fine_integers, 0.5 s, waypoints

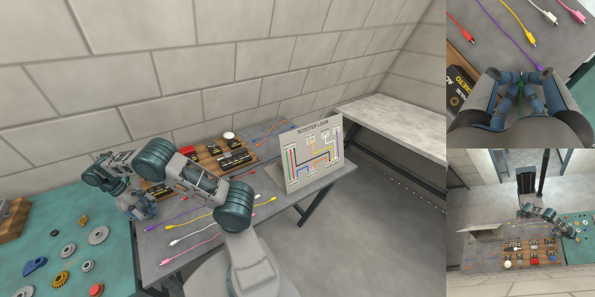R 453 247 874, -35 -36 -87, -8 93 -36, 17, tips 0 -16 157, 15 0 156, 0 20 157, -18 0 157. Base. Head -28 42. Camera 14 124 1554, 65 -34 -67, -46 -89 0
45263,24708,87442,169,-27289,5246,1699,0,-1603,15667,1525,0,15569,0,1996,15714,-1833,0,15728,0,0,0,-4831,7399

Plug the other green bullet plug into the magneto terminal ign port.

45281,24727,87942,175,-27306,5221,3418,0,-2746,15763,2755,0,15747,0,2797,15708,-2818,0,15734,5,0,0,-4831,7399
